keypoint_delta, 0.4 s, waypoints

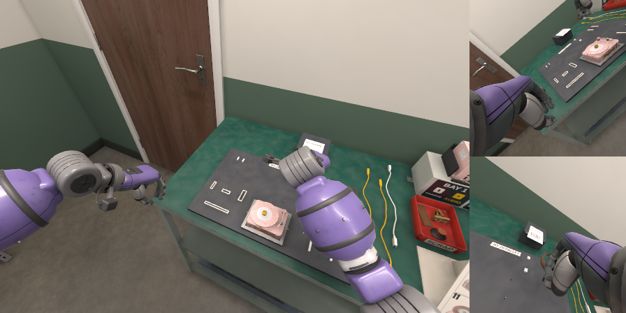R 217 479 395, 14 98 15, 64 -20 74, 0, tips 18 37 107, 19 52 108, 7 44 66, -10 42 59. L -227 489 326, 0 100 -1, -58 0 -81, 12, tips 15 -33 124, 24 -61 125, 7 -60 126, -10 -40 66. Base. Head 5 45. Camera 623, 0 70 71, 100 0 0

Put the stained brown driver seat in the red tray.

R500500499501500501501500501t500504498i500497498m500499500r500500500 L500500500498500496503500503i500500500m500500500r500499499 B499505588
